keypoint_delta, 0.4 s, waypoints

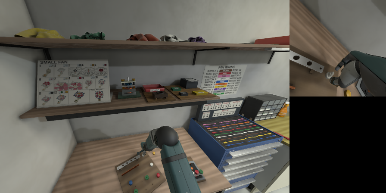R -11 817 622, 0 100 0, -27 0 96, 14, tips 15 26 124, 16 67 126, 6 44 74. Base. Camera 872, 0 39 92, 100 0 0

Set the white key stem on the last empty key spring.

R495518499500499504502499495t501500500i500500500m500500500 B500500500
